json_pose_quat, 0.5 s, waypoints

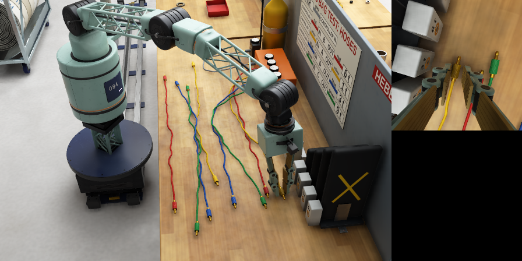R 1134 -327 830, 14 -7 -99, -71 -70 -5, 22. Base. Camera 1419 -1261 1895, -41 64 -65, 86 51 -4
{"arm": {"position": [1.134, -0.327, 0.830], "rotation": [0.004, 0.919, -0.388, 0.076], "gripper": 0.022}, "base": [0.000, 0.000, 0.000]}

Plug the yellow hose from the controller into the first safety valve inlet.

{"arm": {"position": [1.134, -0.327, 0.829], "rotation": [0.003, 0.919, -0.388, 0.076], "gripper": 0.000}}
